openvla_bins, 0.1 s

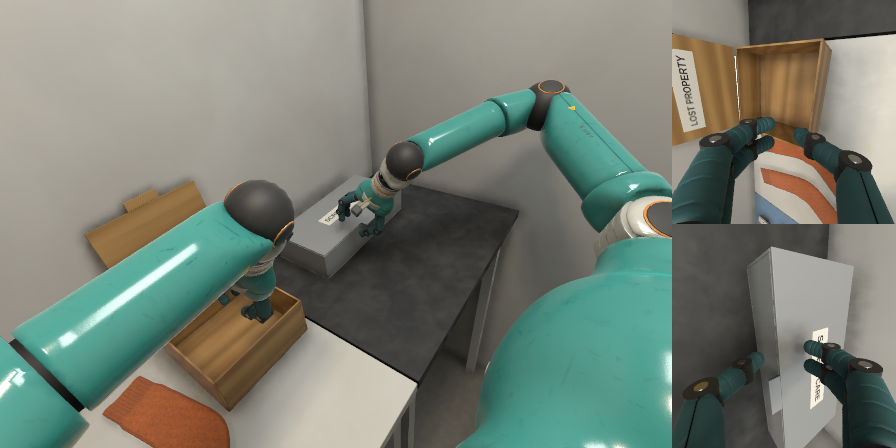R 46 -2 840, -36 50 79, -71 -70 12, 43, tips 0 -31 146, 12 30 147, -12 30 147. L -151 120 537, -31 56 77, 73 66 -18, 20, tips 0 19 146, 12 -18 147, -12 -18 147. Base. Camera 1392, -11 -81 -57

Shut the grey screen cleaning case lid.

141 122 118 125 131 125 104 128 128 128 128 127 128 128 128 128 128 128 128 128 128 128 40 128 128 128 128 128 128 128 128 128 128 128 128
